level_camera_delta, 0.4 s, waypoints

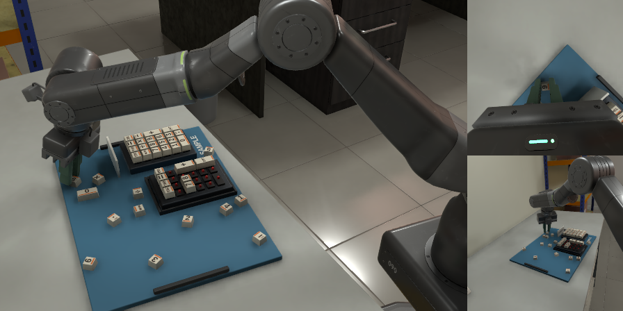R -307 652 809, -24 97 9, 35 0 94, 15. Base. Camera 685, 0 60 80, 100 1 0

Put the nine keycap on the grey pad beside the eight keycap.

R501485500500500500496
